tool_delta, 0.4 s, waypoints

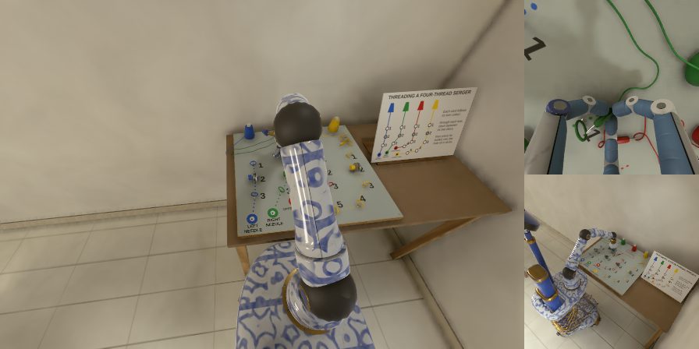R 95 636 635, -5 98 18, 71 -9 69, 9, tips 0 -13 132, 10 5 131, -12 6 132. Base. Head -7 51. Camera 1430, 0 78 62, 100 0 0

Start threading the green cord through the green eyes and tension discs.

R483493502497502506491t500504498i498499498m505496497 B500500500
